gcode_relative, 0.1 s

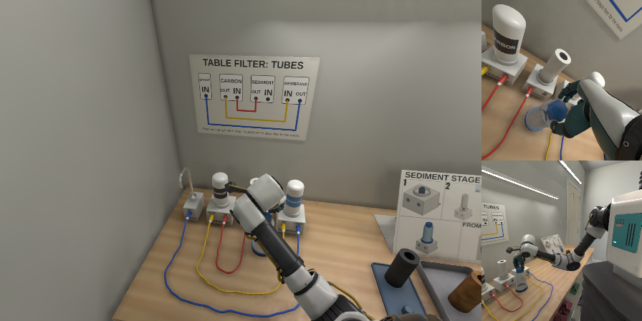R 444 -427 161, 0 1 -100, 58 -81 -1, 52, tips 15 15 124, 24 82 125, 6 82 125, -10 41 65, -21 39 59. Base. Head -36 33. Camera 66 -57 725, 68 -49 -55, -58 -81 0

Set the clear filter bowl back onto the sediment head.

G91 G1 X0.3 Y-0.1 Z-1.4 A0.0 B0.0 C0.0 S50.7
M100 (thumb) 0.0 -8.9 0.1
M100 (index) 0.0 4.7 0.3
M100 (middle) 0.0 3.6 0.6
M100 (ring) 0.0 -0.1 1.6
M100 (little) 0.4 0.4 1.6
